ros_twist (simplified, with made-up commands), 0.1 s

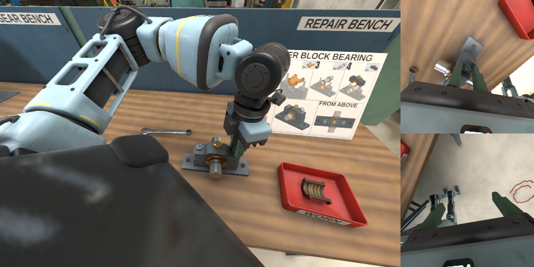R 310 -381 256, 0 0 -100, 0 -100 0, 110. L 412 151 106, -1 0 -100, -49 -87 0, 24. Base. Head 46 47. Camera 185 58 403, 47 50 -73, 72 -69 0

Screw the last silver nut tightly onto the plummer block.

right_twist: {linear: {x: 0.000, y: 0.000, z: 0.000}, angular: {x: 0.00, y: 0.00, z: 0.00}}
right_gripper: {position: 0.110}
left_twist: {linear: {x: -0.002, y: -0.007, z: -0.003}, angular: {x: 0.01, y: -0.01, z: 1.95}}
left_gripper: {position: 0.024}
cmd_vel: {linear: {x: 0.000, y: 0.000}, angular: {z: 0.00}}
head: {pan: 0.00, tilt: 0.00}
